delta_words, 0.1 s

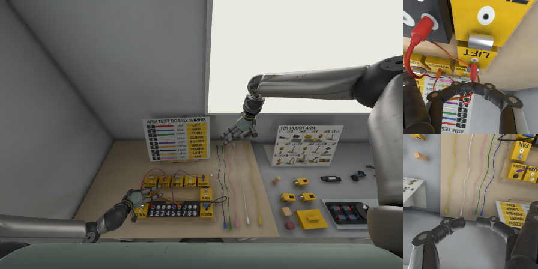R 214 556 463, 0 100 0, -97 0 -25, 16, tips 0 -18 129, 23 103 129, 0 16 130, -23 103 129. L -324 760 254, 3 73 69, -100 7 -4, 0, tips 0 10 130, 23 -104 128, 0 -3 131, -23 -104 128. Base. Head 0 49. Camera 843, 0 75 66, 100 0 0

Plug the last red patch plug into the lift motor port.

R right 0 open 1t500500500i500500500m500500500r500500500 L right 2 down 9 near 9 tipnear 2 tipleft 1t500483487i500499499m500525478r500500500 E501500
